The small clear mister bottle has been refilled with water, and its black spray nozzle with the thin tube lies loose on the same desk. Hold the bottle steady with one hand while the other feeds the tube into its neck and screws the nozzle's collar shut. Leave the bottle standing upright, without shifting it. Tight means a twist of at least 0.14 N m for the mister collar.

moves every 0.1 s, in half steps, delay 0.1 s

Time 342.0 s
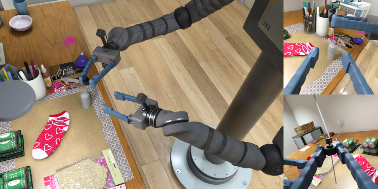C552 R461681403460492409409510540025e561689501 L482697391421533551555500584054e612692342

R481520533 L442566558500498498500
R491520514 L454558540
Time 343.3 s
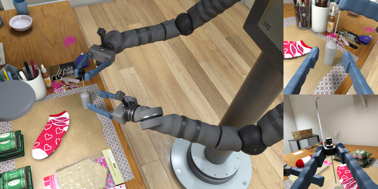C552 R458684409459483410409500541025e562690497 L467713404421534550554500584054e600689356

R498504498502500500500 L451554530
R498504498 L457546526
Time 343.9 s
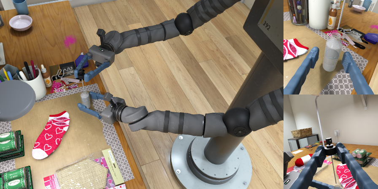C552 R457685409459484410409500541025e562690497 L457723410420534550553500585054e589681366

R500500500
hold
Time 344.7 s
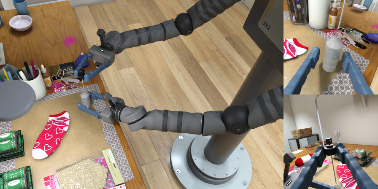C552 R457685409459484410409500541025e562690497 L457724410420534550553500585032e589681366

L500500500500500500467
hold
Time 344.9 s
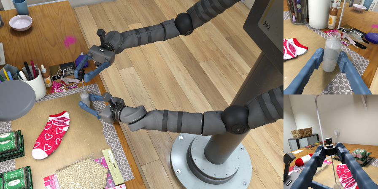C552 R457685409459484410409500541025e562690497 L457724410420534550553500585031e589681366

hold
R500510500
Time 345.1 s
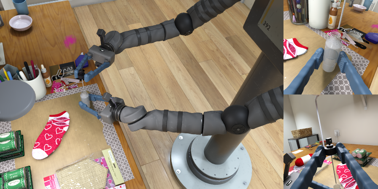C552 R457685409459484410409500541025e562690497 L457724410420534550553500585031e589681366

R500526500500500502500
R500546500 L500502500
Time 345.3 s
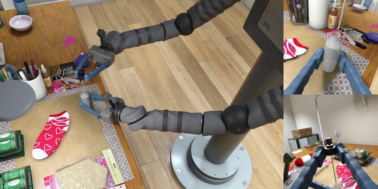C552 R457687409459484410409499541025e562690497 L457724410420534550553500585031e589681366

R500562500
R500564500
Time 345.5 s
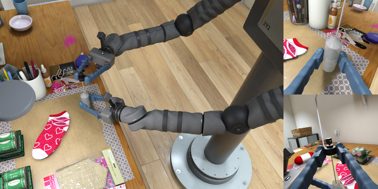C552 R457691409460483410409499541025e562690495 L457724410420534550553500585031e589681366

R500558500
R500544500
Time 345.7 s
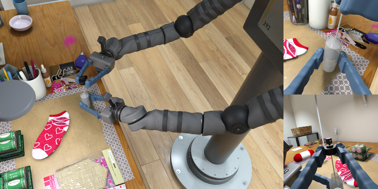C552 R457696409460483410409499541025e561690493 L457724410420534550553500585031e589681366

hold
R500512500
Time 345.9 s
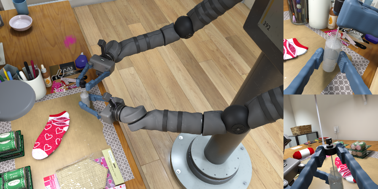C552 R457699409459483410409499541025e561690492 L457724410420534550553500585031e589681366

hold
hold
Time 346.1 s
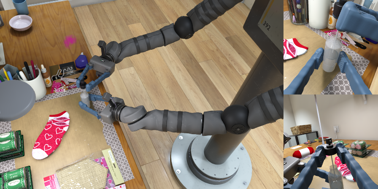C552 R457700409459483410409499541025e561690492 L457724410420534550553500585031e589681366

hold
R498512498504500498500
R496522496508500494500
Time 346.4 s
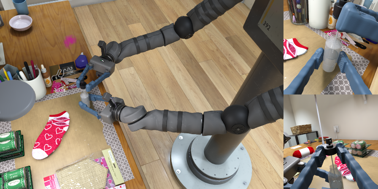C552 R457700409459483410409499541025e561690492 L457724410420534550553500585031e589681366

R496532496514500493500
R496534496518500493500
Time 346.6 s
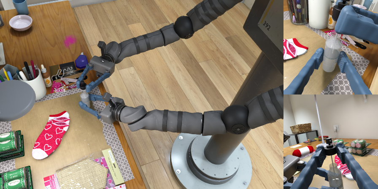C552 R457702408459486410409499541025e561690492 L457724410420534550553500585031e589681366

R498530496518500493500
R498526496516500493500
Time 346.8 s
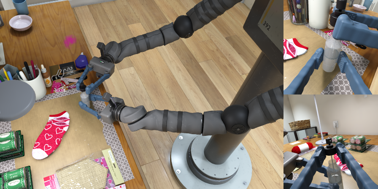C552 R457704408459492409409499541025e560690493 L457724410420534550553500585031e589681366

R498520498512500494500
R500514500
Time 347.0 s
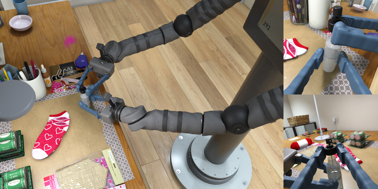C552 R457707408459497409409499541025e560689494 L457724410420534550553500585031e589681366

R502510502
hold
